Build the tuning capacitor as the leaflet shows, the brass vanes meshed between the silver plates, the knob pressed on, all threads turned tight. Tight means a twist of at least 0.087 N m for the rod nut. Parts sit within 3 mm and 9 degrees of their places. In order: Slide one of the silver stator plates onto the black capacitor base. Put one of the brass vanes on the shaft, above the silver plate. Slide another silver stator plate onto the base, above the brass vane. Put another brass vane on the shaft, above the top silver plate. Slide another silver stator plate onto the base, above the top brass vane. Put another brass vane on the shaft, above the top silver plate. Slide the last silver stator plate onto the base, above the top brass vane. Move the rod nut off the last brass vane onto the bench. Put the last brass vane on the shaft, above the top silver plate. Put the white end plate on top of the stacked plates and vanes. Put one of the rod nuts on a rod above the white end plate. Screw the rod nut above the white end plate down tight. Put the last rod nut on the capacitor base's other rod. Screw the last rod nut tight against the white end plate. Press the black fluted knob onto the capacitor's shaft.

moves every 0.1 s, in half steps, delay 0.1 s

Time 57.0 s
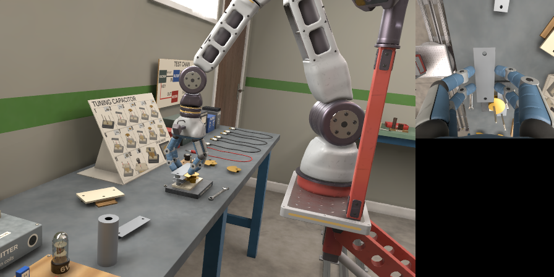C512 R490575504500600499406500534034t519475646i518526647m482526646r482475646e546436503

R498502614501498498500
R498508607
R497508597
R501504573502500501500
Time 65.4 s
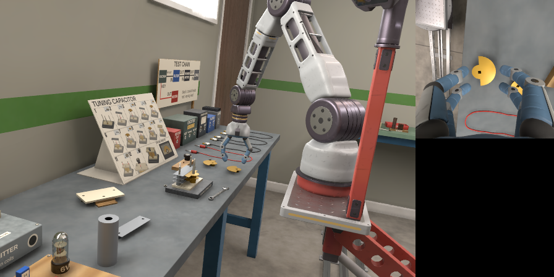C512 R536593597500600500401500511055t518464647i518535647m482536647r482464647e559447557

R502502501
hold
hold
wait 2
R499514502
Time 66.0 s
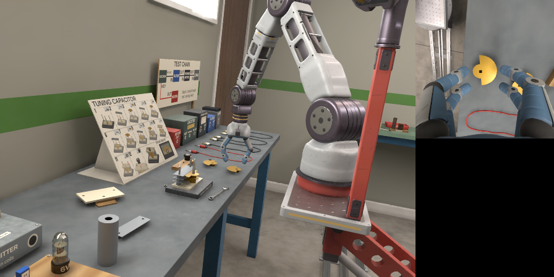C512 R536593597500600500401500512055t518464647i518535647m482536647r482464647e560447558

R498528503500498500500
R498538503
R499538502500498500500
R500534500
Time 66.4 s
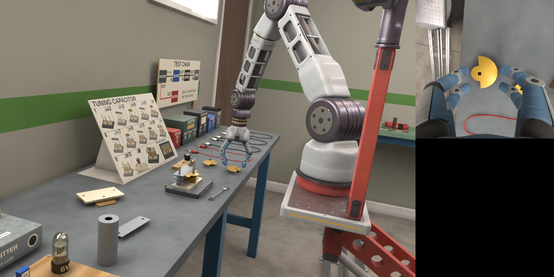C512 R536598598500600500401500511055t518464647i518536647m482536647r482464647e558450561

R500526500
R500514500
hold
hold
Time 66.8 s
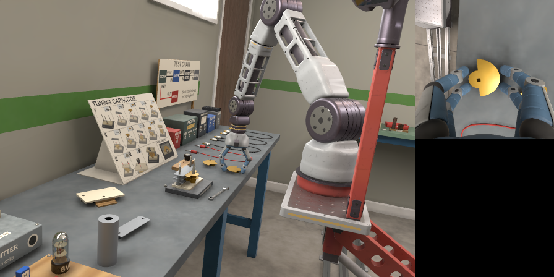C512 R536604598500600500401500510055t518464647i518535647m482536647r482464647e555454564

Rt500504500i500496500m500496500r500504500
Rt500507500i500493500m500493500r500507500
Rt500510500i500489500m500490500r500510500
Ri500489500m500489500r500511500
Rt500502499i500497499m500497499r500503499
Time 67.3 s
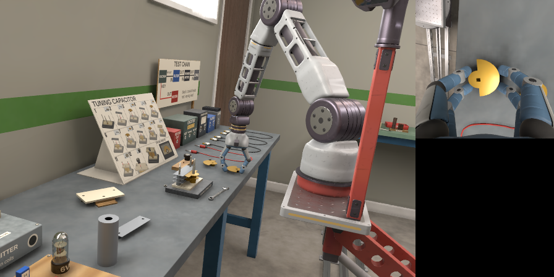C512 R536604598500600500401500510045t518470647i518530647m482531647r482470647e555454564

hold
hold
Rr500502499
hold
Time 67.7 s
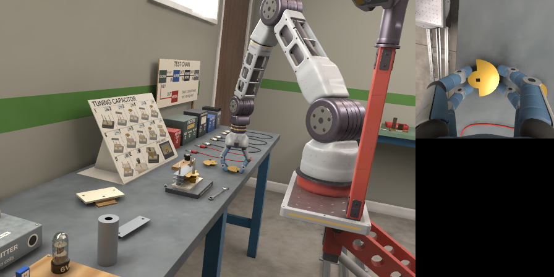C512 R536604598500600500401500510044t519470647i518530647m482530646r482470646e555454564

hold
R500484500
R499468497
R492448487
R478438471500502500500
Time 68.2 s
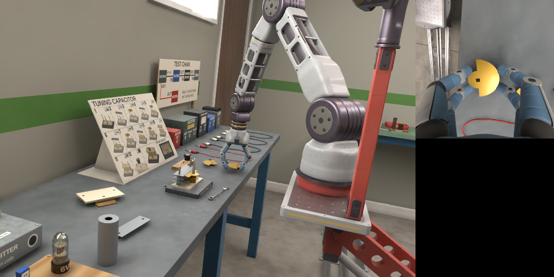C512 R536599597500600500401500510044t519470647i518530647m482530646r482470646e557452562

R463436448500504500500
R449444432500508500500
R443446423500510500500
R442446422500510500500
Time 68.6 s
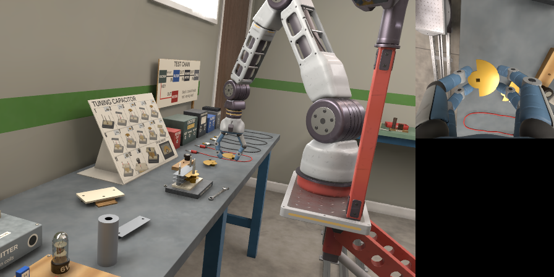C512 R527586586500600501401500514044t519470647i518530647m482530646r482470646e557443549

R440448421500512500500
R441452419500512500500
R439462415500512500500
R435476413500514500500
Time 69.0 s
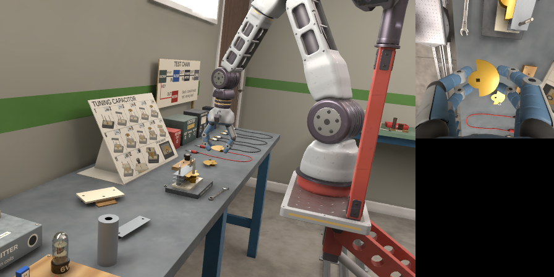C512 R515576569501600502403500523044t519470647i518530647m482530646r482470646e557436534

R434492412500512500500
R435500413500512500500
R440506421499510502500
R448506431497508501500
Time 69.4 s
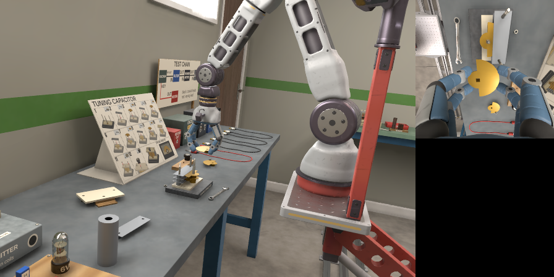C512 R501574551502600503405501531044t519470647i518530647m482530646r482470646e552435524

R461504450
R475502466
R486500481
R491502489
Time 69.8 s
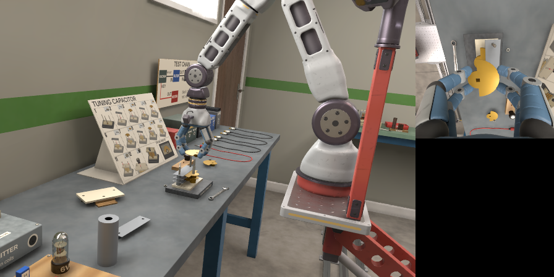C512 R494575541502600502406501534044t519470647i518530647m482530646r482470646e547437519

R494500494500502500500
R498500496
hold
hold
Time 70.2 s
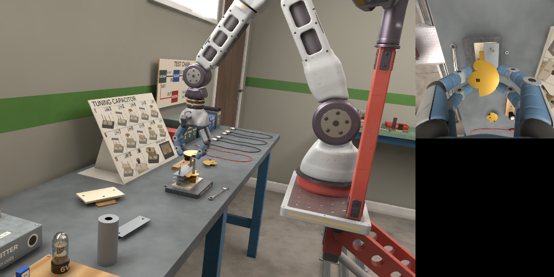C512 R493575540502600502406501535044t519470647i518530647m482530646r482470646e547437518

R500500500
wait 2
R499508497
R499516497
R500524500
R500528500
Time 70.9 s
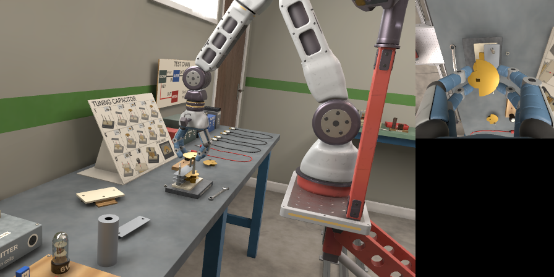C512 R493577539502600502406501535044t519470646i518530647m482530646r482470646e545438519

R500536500
R500544500
R500540500
R500530500i500498500m500499500r500502500
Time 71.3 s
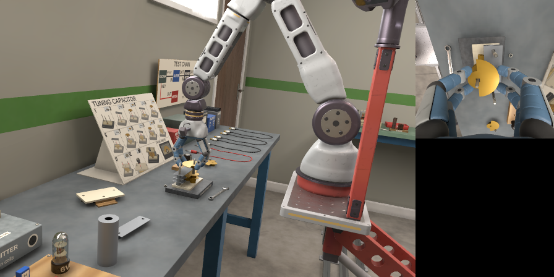C512 R493586539502600502406501535044t519470646i518530647m482530646r482470646e540441521

R500516500t500501500i500499500r500501500
Rt500499500i500501500m500501500r500499500
hold
Rt500499500i500502500m500501500r500499500
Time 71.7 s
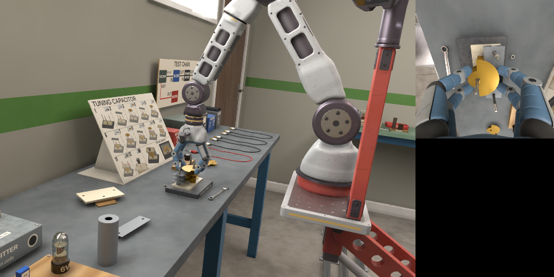C512 R493588539501600502406501535045t519469647i518530646m482531647r482469647e537443522

Rt500499500m500502500r500499500
Rt500496500i500505501m500503500r500497500
Rt500495500i500508501m500505500r500494500
Ri500509501
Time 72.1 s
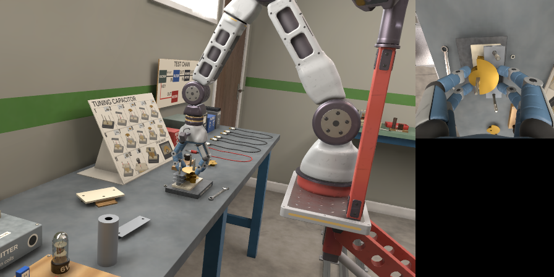C512 R493588539501600502406501535048t519467647i518531646m482533646r482467647e537443522

Ri500509501r500497500
Ri500508501
Ri500507501
Ri500507501
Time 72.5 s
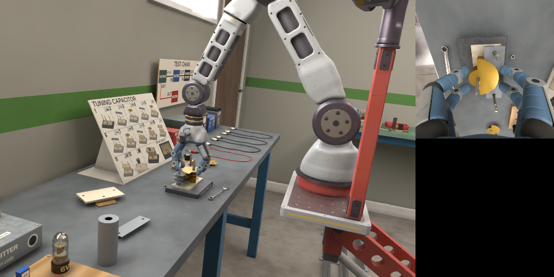C512 R493588539501600502406501535056t519464647i518536646m482536646r482463647e537443522

hold
Ri500498500
R500498500i500495499
R500484500m500501500
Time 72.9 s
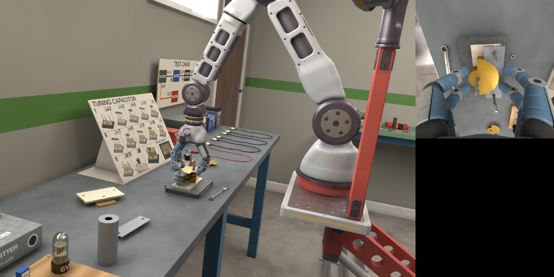C512 R493588539502600502406501535061t519464647i518541647m482536646r482463647e537443522

R500466500
R500440500i500499500
R498426499t500502500i500499500m500498500r500502500
R494436484t500505500i500495500m500495500r500505500
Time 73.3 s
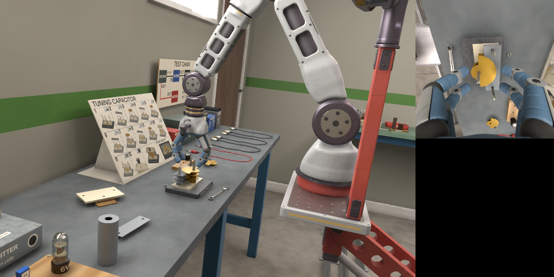C512 R493579539502600502406501535057t519464647i518537646m482536646r482463647e542440520

R486460464
R473484436t500501500i500499500m500499500r500501500
R463500415499502502500t500507498i500490498m500490498r500510498
R459510400499504502500t500501500i500498500m500499500r500501500
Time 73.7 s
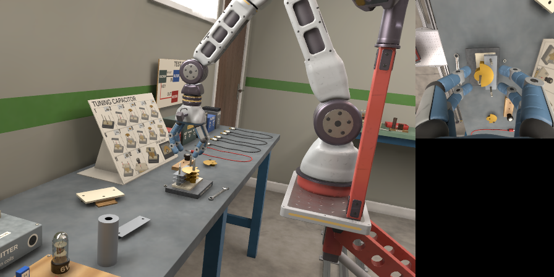C512 R489572530502600502406501535050t519468647i518533646m482533646r482467647e548436514

R458512397497506501500
R457518396497506501500t500497501
R457524396497506501500
R458530397499506502500
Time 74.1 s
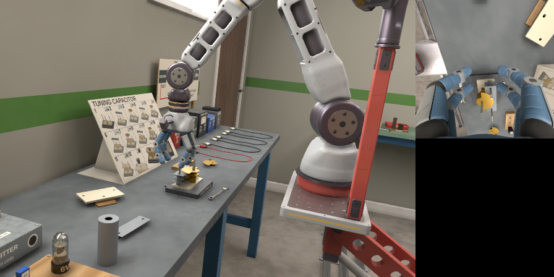C512 R480575508501600502408500539046t519469647i518531646m482531646r482469647e541438505

R458534402499506502500
R458536402497506501500
R459536400497506501500
R459536400497506501500
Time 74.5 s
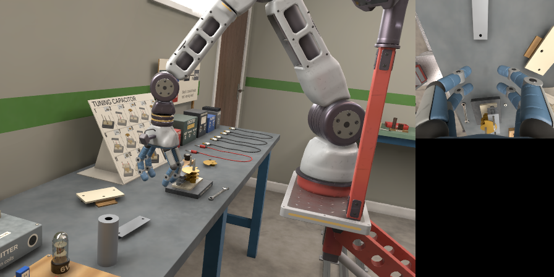C512 R472583487501600501410501543046t519469647i518531646m482531646r482469647e531445495

R460534401498504503500
R462532409499504502500
R465528419499504502500
R474522439
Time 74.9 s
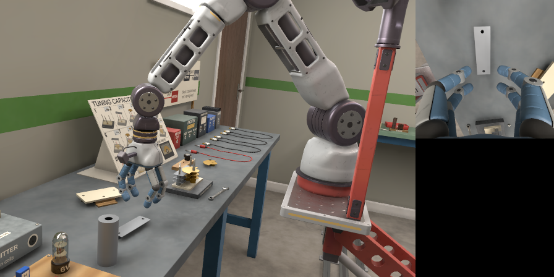C512 R464590467500600501411500546046t519469647i518531646m482531646r482469647e523453483

R484514460
R490508476
R495506487
R497502493
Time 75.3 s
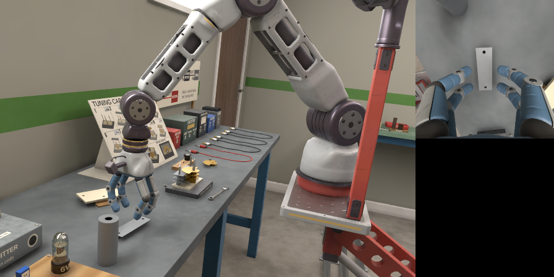C512 R460593459500600501411500546046t519469647i518531646m482531646r482469647e520458478

R498500496
R499500497
hold
hold
R498500499
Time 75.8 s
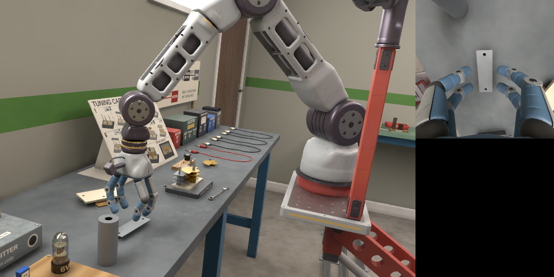C512 R460593458500600500411500546046t519469647i518531646m482531646r482469647e519458477

hold
R500500500
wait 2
R502514504
R505530511
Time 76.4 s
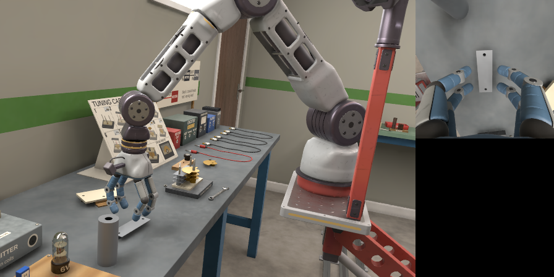C512 R460593458500600500411500546046t519469647i518531646m482531646r482469647e519458477

R505540513
R505538511500498500500
R502534504
R502526501
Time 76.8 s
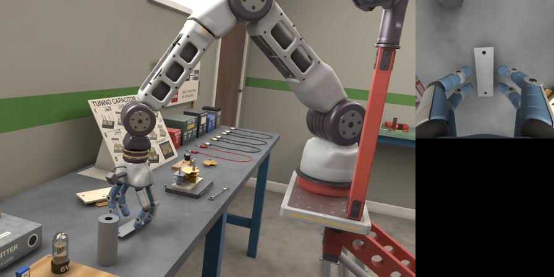C512 R461600460500600500411500546046t519469647i518531646m482531646r482469647e516462477

R500516500
hold
hold
Rt500502500i500499500m500499500r500502500
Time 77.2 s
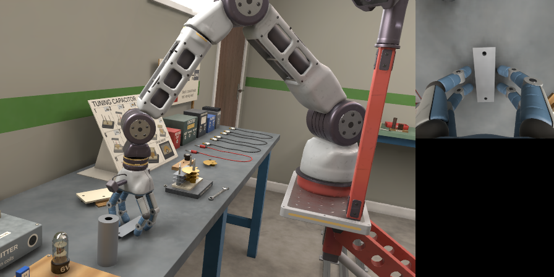C512 R461603460500600500411500546046t519469647i518531646m482531646r482469647e514464477

Rt500505500i500496500m500495500r500505500
Rm500492500
Rt500505500i500496500m500495500r500505500
Rt500505500i500496500m500495500r500505500
Rt500505500i500496500m500496500r500505500
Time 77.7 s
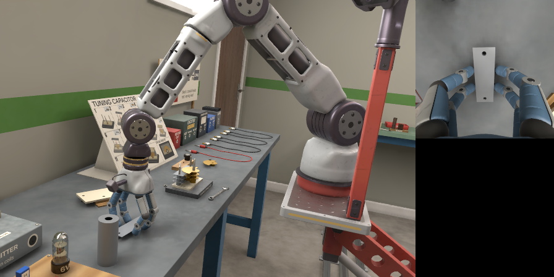C512 R461603460500600500411500546037t519474647i518527646m482526646r482474647e515464477

Rt499500500i500496500m500500501r500501500
Rt500502499m500496499r500504499
Ri500497499
Ri500498499r500503499
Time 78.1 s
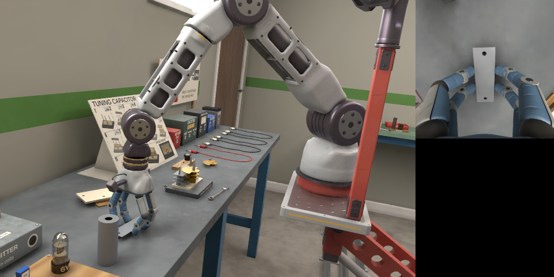C512 R461603460500600500411500546034t518475647i518526647m482525647r482475647e515464477

hold
Rm500497499
hold
R500496500
R500484500
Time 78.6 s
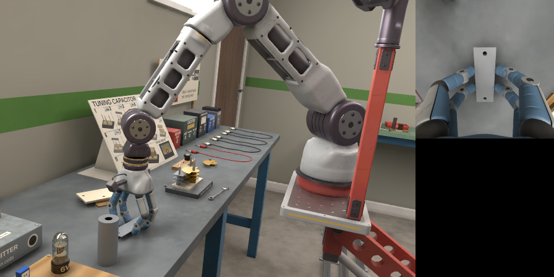C512 R461603460500600500411500546034t519476646i518526646m482525647r482475647e515464477

R501468503
R506452516
R514444536
R522444563500498500500
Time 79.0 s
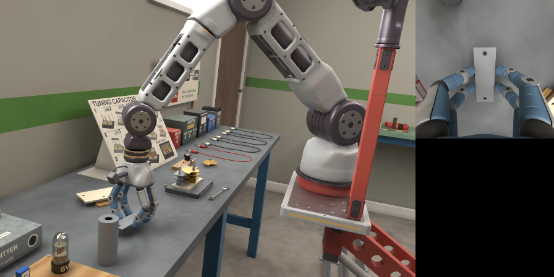C512 R461597461500600500411500546034t519476646i518526646m482525647r482475647e518460478

R530454585500496500500
R533458597500494500500
R535460598500494500500
R535458598500494500500
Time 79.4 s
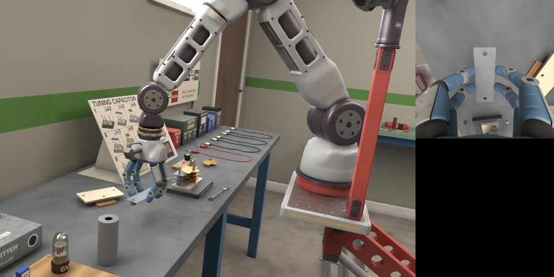C512 R467587477499600500410499543034t519476646i518526646m482525647r482475647e526450489

R535460596501494498500
R536460597501494498500
R535464598501494498500
R536470601502492501500
